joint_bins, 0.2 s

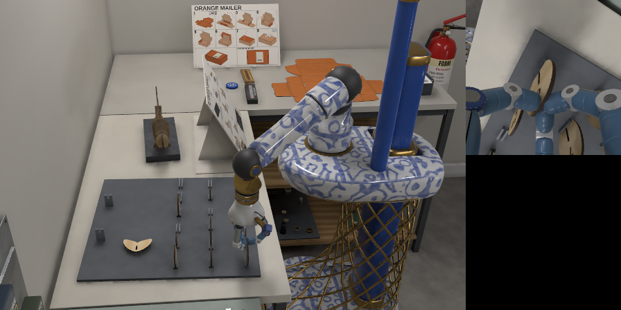R joints -82 54 -47 83 43 62 29, 383 436 77, 0 0 -100, 100 -5 0, 1, tips 0 -11 131, 6 5 131, -5 5 131. Torso joints 580. Base. Camera 518 1509 1030, -8 -84 -53, -100 9 1

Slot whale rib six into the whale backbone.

125 123 121 126 126 137 129 26 128 130 126 126 126 125 130 127 124 128 128 128 128
